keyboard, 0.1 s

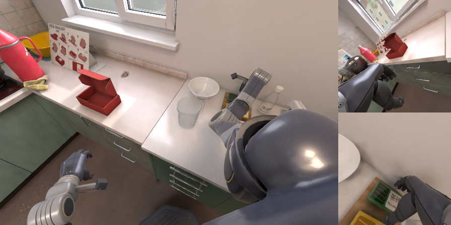R 430 597 635, 0 100 0, 40 0 92, 85, tips 15 -3 125, 21 97 126, 4 97 125, -13 98 122, -27 95 107. L -313 571 204, -10 95 30, 30 31 -90, 58, tips 15 -10 124, 21 -83 125, 4 -84 125, -13 -84 122, -27 -86 109. Base. Head -32 50. Camera 1468, 0 77 64, 100 0 0

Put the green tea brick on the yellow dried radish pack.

R> d1 f10 w3 x1
